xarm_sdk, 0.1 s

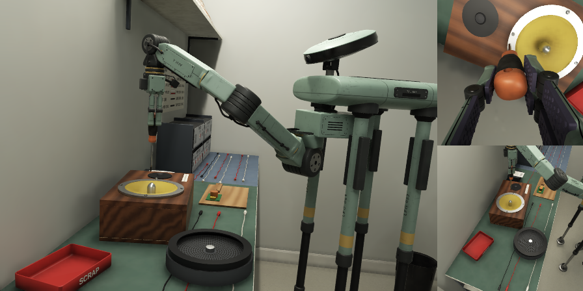R 753 -67 343, 0 0 -100, -21 98 0, 31. Base. Camera 797 1203 462, -21 -97 -15, -98 20 7
arm.set_servo_cartesian([753.2, -67.3, 342.9, -180.0, 0.0, -167.6])
arm.set_gripper_position(222)
base.move(0.0, 0.0, 0.0)

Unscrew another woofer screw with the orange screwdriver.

arm.set_servo_cartesian([753.5, -66.9, 343.0, -179.9, 0.0, -167.6])
arm.set_gripper_position(0)
base.move(13.7, 34.3, -1.2)
